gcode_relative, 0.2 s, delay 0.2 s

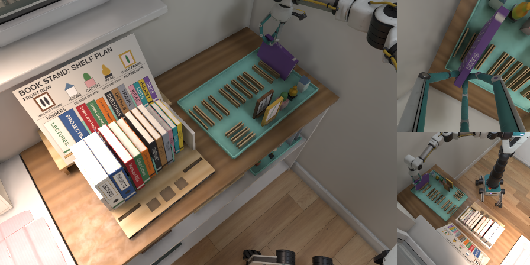R 330 -906 142, 12 -11 -99, 64 77 -1, 9, tips 0 -18 198, 4 6 196, -4 6 196. Base. Camera 456 120 1007, 9 -51 -85, -99 -17 0

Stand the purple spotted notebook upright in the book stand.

G91 G1 X-0.9 Y0.2 Z27.6 A-3.3 B-4.4 C0.2 S33.8
M100 (thumb) 0.0 1.4 -0.8
M100 (index) 0.9 -1.2 0.1
M100 (middle) -2.0 -0.2 0.0
